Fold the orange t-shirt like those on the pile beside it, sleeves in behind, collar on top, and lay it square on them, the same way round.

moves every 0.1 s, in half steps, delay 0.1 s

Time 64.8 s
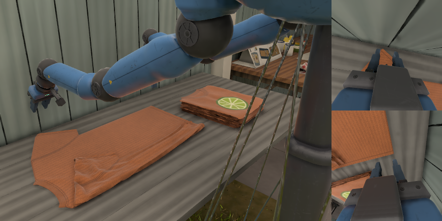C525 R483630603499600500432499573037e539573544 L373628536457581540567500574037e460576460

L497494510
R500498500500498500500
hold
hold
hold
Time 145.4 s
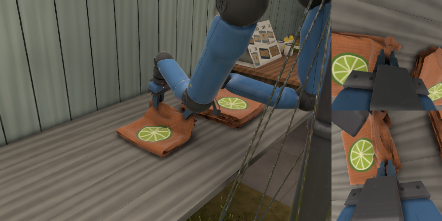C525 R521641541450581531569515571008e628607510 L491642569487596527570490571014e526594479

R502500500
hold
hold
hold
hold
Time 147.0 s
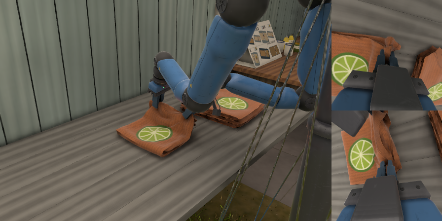C525 R521640541450581531569515571008e628607510 L491641570487596526570490571014e525594479

R502458498e502458500 L500456500e500458500
R502448498e500460500 L500448500e500458500
R500450500e498460500 L500450500e500460500
R500460500e500460500 L500458500e500460500
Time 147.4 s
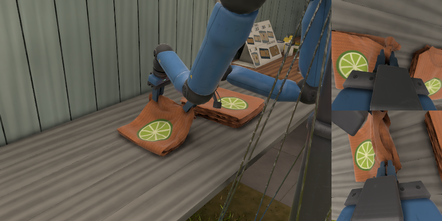C525 R521631541450581531569515571008e628599510 L491632570487596526570490571014e525586480

R500460500e502460500 L500460500e500460500
R500460500e502460500 L500460500e500460500
R500458498e500460500 L500458500e500460500
R500460498e500460500 L500458500e500460500
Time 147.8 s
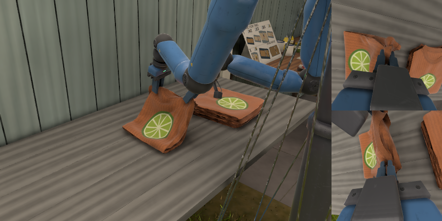C525 R521622541450581531569515571008e628590510 L491623570487596526570490571014e525577480

R500460500e502460500 L500460500e500460500
R502462500e502460500 L500462500e500460500
R502468500e504460499 L500468500e500462498
R500480500e504468499 L500480500e500470498
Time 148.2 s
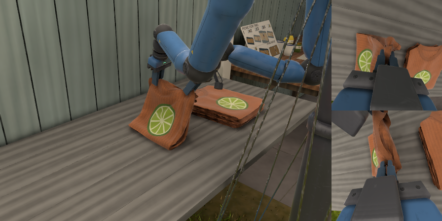C525 R521613541450581531569515571008e628581510 L491614570487596526570490571014e525568480

hold
hold
hold
hold
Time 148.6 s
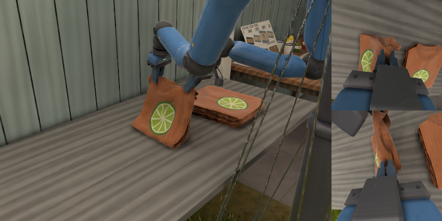C525 R521611541450581531569515571008e628577510 L491612570487596526570490571014e525564479

hold
hold
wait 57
R502484498500498500500 L500484498500498500500
R504470499498496500500 L500470498502494500500
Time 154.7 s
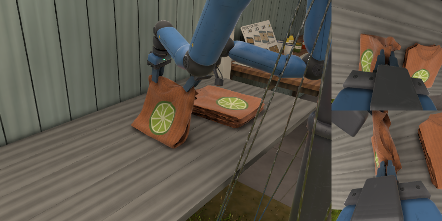C525 R521609541450581531568515572008e628577510 L490611569487596526569490572014e525564479

R506468499498494500500 L500466496502492498500
R506468499500492498500 L501468492500492498500
R508470499502492498500 L499468492502492500500
R510470501502490498500 L499470490502490500500
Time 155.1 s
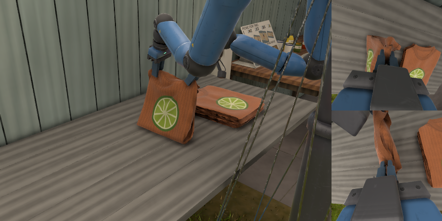C525 R522603541449581528565515575008e628577510 L491604568486595527565488575014e525564479

R512472501502488498500 L500474488502488498500
R512474501502488498500 L501474488502488498500
R512474501502488498500 L502474486502486498500
R512474501502486498500 L502474486502486498500
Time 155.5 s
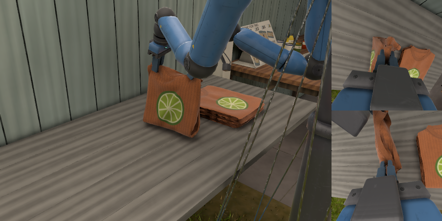C525 R525597542447581525557513581008e629577509 L491598565485595527557486581014e526565478

R514476504502484498500 L500476484502484498500
R516478504502482498500 L501478480502480498500
R518478504502478498500 L503478478502478498500
R520478504504476499500 L505478474504476499500
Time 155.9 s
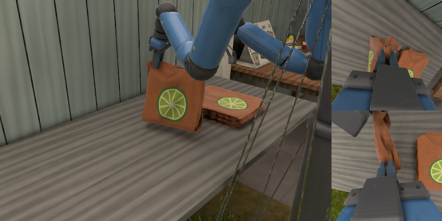C525 R528592542446582520547511587008e629577508 L491593562482595527547484587014e527566476

R521478507504474499500 L506478470504474497500
R521480507504472499500 L508480471504472497500
R521482507504472499500 L508482469504472499500
R521484507506472499500 L508484467504472499500
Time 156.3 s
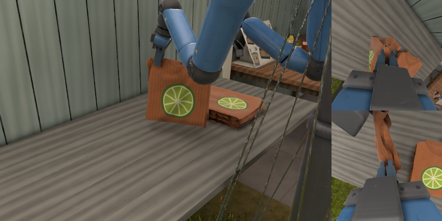C525 R533587544443582509526507596008e629576505 L493588555478594526526480594014e529568472

R519486506506472497500 L510486467506472499500
R517488506506472497500 L512488467506472499500
R517488506506472499500 L514490466508472499500
R518490504508472499500 L515490464508470499500
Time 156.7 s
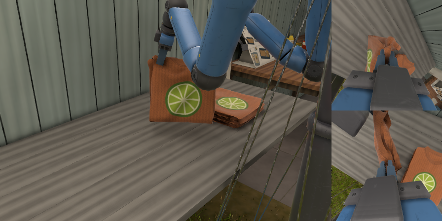C525 R537585546443582501505502600008e627577505 L495585547474593526505474597014e532571466

R518490504510472499500 L517490462510470501500
R516490504510472501500 L519490462510470501500
R516490504508470501500 L521492462510470501500
R516492504510470501500 L523492463512470501500
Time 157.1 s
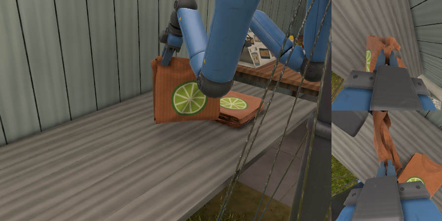C525 R540583546443582494482494598008e625577505 L499583539467591526483467593014e536574459

R514494504510472501500 L523494463512472503500
R512496501510472503500 L525496465510472503500
R512496501508472503500 L527498465510472503500
R512498501508474503500 L526498467510474503500
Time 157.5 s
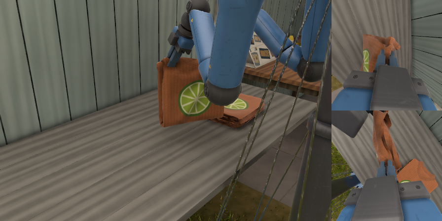C525 R543582547443581488464488593008e624577505 L504583532460588526467459585013e539576452

R512498501508476503500 L526498467509474505500
R510498501508476503500 L526498469509474505500
R510498499509476505500 L526498469509476505500
R510500499507476505500 L528498469509476505500
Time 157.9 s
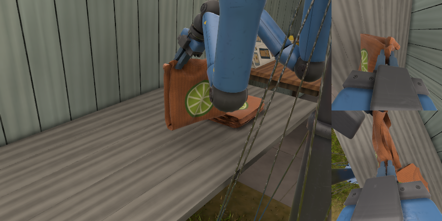C525 R545581547443580482448481583008e622577506 L510582525452584524453452574013e541577445

R508500497507476505500 L530500471509476507500
R508498499507476505500 L530500471509476507500
R508498499507478505500 L530500471509476507500
R506498497507480505500 L527500475507478507500
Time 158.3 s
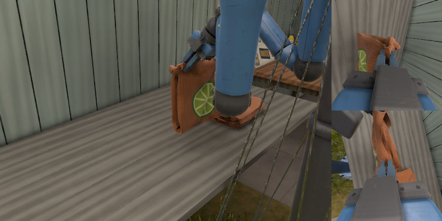C525 R547581547443579476433473569008e621577507 L518582518442579520443443559013e543577438

R504500499503486504500 L516500486503488504500
R502500500
L500500498500498500500
hold
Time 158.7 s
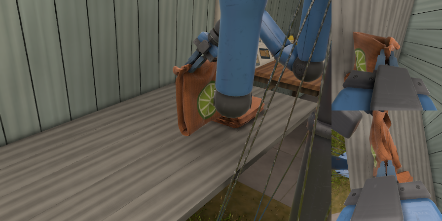C525 R548581547443578473430471565008e621577507 L520582516440578518441441555013e543577438

L500498500
hold
hold
hold
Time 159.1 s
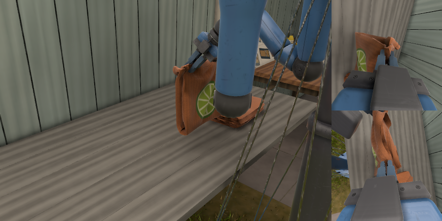C525 R548581547443578474430471565008e621577507 L520582516439578518441441555013e543577438

hold
hold
hold
hold
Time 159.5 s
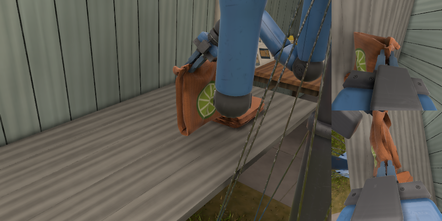C525 R548581547443578474430471565008e621577507 L520582516440578518441441555013e543577438

hold
hold
hold
hold
hold
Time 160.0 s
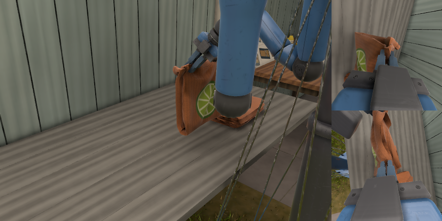C525 R548581547443578474430471565008e621577507 L520582516439578518441441555013e543577438

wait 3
B500499500
B499495500
B497489500
B496481500
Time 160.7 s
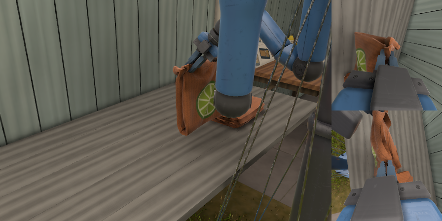C525 R548581547443578474430471565008e623577508 L520582516440578518441441555013e545577439

B495475500
B493469500
B492464500
B492460500
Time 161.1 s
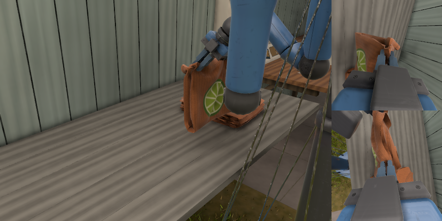C525 R557581553443578474430471565008e630577513 L529582522440578518441441555013e552577444

B491457501
L500500500 B490455501
B490453500
B490452500
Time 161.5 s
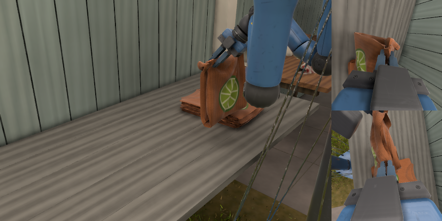C525 R573581564443578473430471565008e646577524 L545582533440578518441441555013e568577455

B490453500
B490454500
B490456500
B491459501
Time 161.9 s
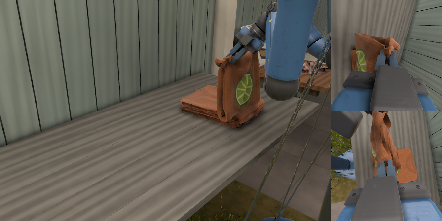C525 R591581576443578473430471565008e664577536 L563582545439577518441441555013e586577467

B492463501
B493468500
B494473500
B496479500
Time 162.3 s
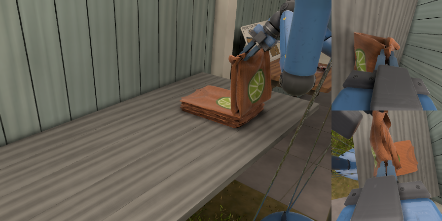C525 R607581586443578473430471565008e681577547 L579582555439577518441441555013e603577478

B497485500
B498492500
hold
hold
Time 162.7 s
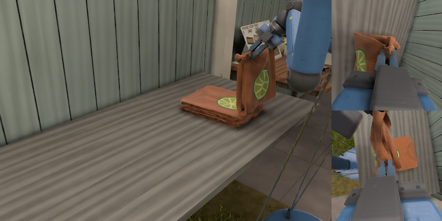C525 R612581590443578473430471565008e684577549 L584582559439577518441441555013e607577480

hold
hold
hold
hold
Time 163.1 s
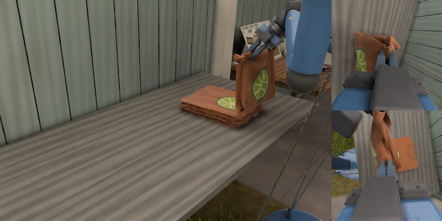C525 R611581589443578473429471565008e684577549 L583582558440578518440441555013e606577480

hold
hold
hold
hold
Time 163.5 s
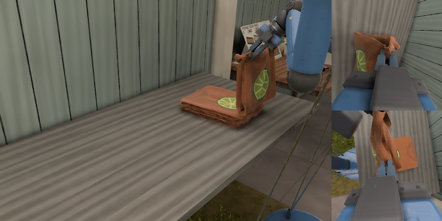C525 R612581589443578473430471565008e684577549 L583582558439577518441441555013e606577480

hold
hold
hold
hold
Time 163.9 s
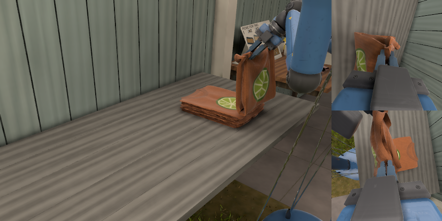C525 R611581589443578473429471565008e684577549 L583582558439578518441441555013e606577480

hold
hold
hold
hold
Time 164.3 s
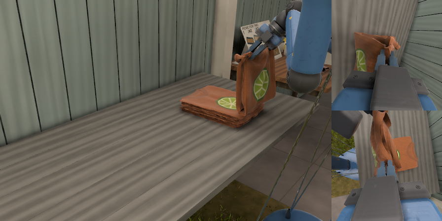C525 R611581589443578473430471565008e684577549 L583582558439578518441441555013e606577480

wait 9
R500500500 L500500500
R500510500e500510500 L500510500e500510500
R500526500e500526500 L500526500e500526500
R500536500e500538500 L500536498e500538500
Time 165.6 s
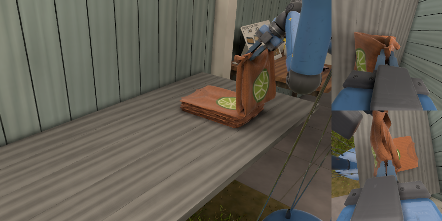C525 R611584589443578473430471565008e684580549 L583585558439578518441441555013e606580480

R500536500e500542502 L500536500e500542502
R500528500e498534502 L500528500e500534502
R502514500e500516500 L500514500e500516502
hold
